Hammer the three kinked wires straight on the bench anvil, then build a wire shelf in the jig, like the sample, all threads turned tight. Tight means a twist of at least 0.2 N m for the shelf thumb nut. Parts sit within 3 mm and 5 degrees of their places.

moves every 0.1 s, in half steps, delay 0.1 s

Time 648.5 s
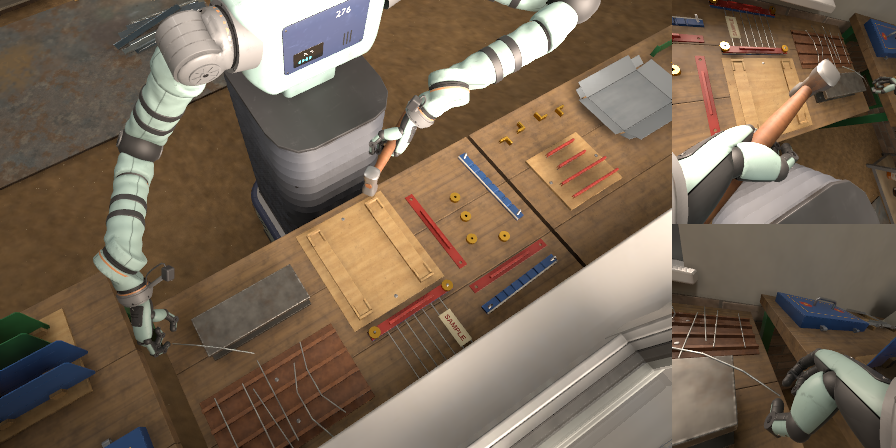C565 R412736295544589490477501403010t514523591i514556592m506536562e388706395 L513700392407533518482419555000t530445586i517464554m505466554e609647437

R502506490497488500500t500502499i500498499m500501500
R502508490499486499500t501506498i501495498m500500498
R505510493499490499500t500498501i500500501m500500501
R507510496t500502499i500496499m500500499
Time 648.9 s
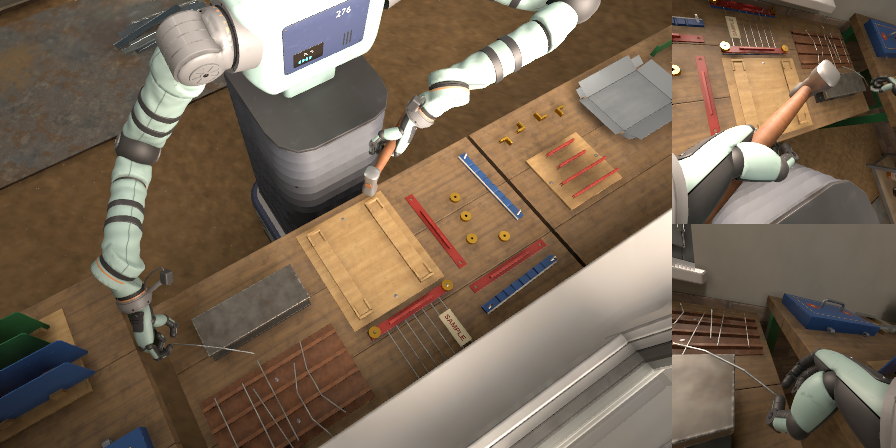C565 R413739293545589493486500401003t515528589i515551590m506536561e387705392 L513700392407533518482419555000t530445586i517464554m505466554e609647437

R507506499t500497502i499503502m500500501e513510496 Li501495492m499500499
Rt500498501
R500498503
Ri500501500 Lm500500499
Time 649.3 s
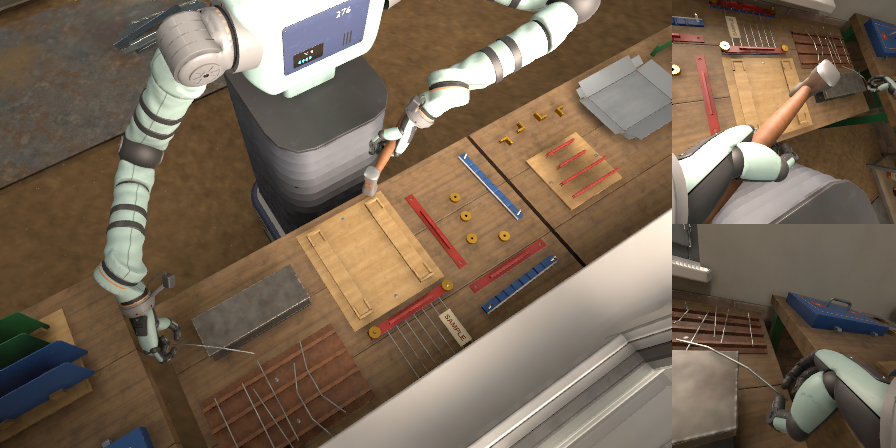C565 R414741292545589493487499401006t515526590i515553592m506536562e389706391 L514700392407533518482419555000t530445586i517464554m504466554e609647437

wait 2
Rt500503500i500497500 Lt498498498m501500499
Rt500505500i500495500
hold
Rt500503500i501495500
